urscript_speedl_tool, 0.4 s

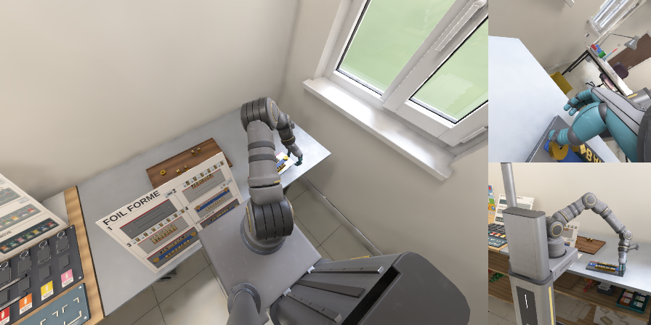R 246 730 479, 0 100 0, 66 0 -75, 41, tips 18 10 105, 20 64 106, 6 64 105. Base. Head -34 58. Camera 765, 0 84 54, 100 0 0

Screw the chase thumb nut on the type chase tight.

speedl(in_tool([-0.048, -0.019, -0.001, 0.00, 0.00, 0.00]), a=5)
rq_move(147)
set_thumb([-0.009, 0.006, 0.000])
set_index([0.000, 0.000, 0.000])
set_middle([0.000, 0.000, 0.000])
set_base([0.000, 0.000, 0.000])
set_head([0.00, 0.00])
